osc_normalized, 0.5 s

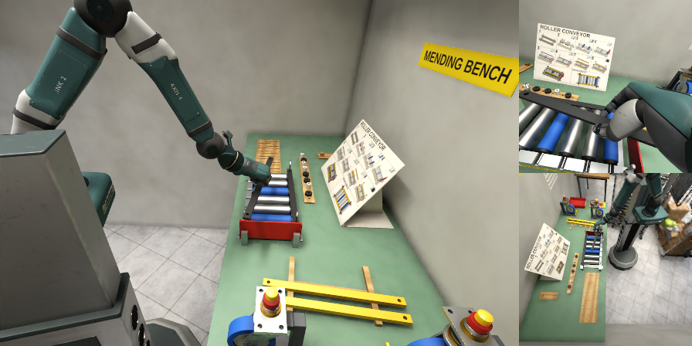R 137 -537 179, 45 -25 -86, -50 -87 0, 8, tips 15 31 124, 16 62 126, 7 45 64. Base. Camera -566 -348 654, 83 -22 -52, -24 -97 2

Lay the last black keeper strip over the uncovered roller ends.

[0.527, 0.092, -0.116, -0.069, -0.024, 0.246, 1.00, 0.000, 0.000, 0.000, 0.000, 0.000, 0.000, 0.000, 0.000, 0.000, 0.000, 0.000, 0.000]
